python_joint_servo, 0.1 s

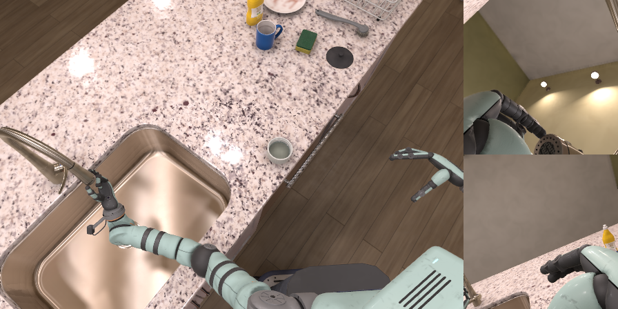R joints 53 73 -6 139 -97 57 -101, 305 -76 454, -20 90 -38, 97 25 8, 81, tips 13 -10 103, 18 89 104, 3 90 105. L joints 34 26 83 53 137 -80 102, 421 702 237, 13 24 96, -99 -1 14, 26, tips 12 -13 105, 12 -65 106, 6 -38 54. Torso joints 340. Camera 61 324 1190, 40 -3 -92, -6 -100 0
right.servo_j([0.933, 1.280, -0.098, 2.430, -1.697, 0.990, -1.769])
right.gripper.move(0.081)
right.move_thumb(0.013, -0.010, 0.103)
right.move_index(0.018, 0.089, 0.104)
right.move_middle(0.003, 0.090, 0.105)
left.servo_j([0.594, 0.460, 1.446, 0.921, 2.394, -1.402, 1.784])
left.gripper.move(0.026)
left.move_thumb(0.012, -0.013, 0.105)
left.move_index(0.012, -0.065, 0.106)
left.move_middle(0.006, -0.038, 0.054)
torso.move(0.340)

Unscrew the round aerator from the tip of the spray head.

right.servo_j([0.932, 1.279, -0.099, 2.429, -1.696, 0.990, -1.771])
left.servo_j([0.723, 0.310, 1.594, 1.116, 2.176, -1.148, 1.380])
left.gripper.move(0.030)
left.move_thumb(0.013, -0.010, 0.105)
left.move_index(0.013, -0.069, 0.106)
left.move_middle(0.006, -0.036, 0.060)
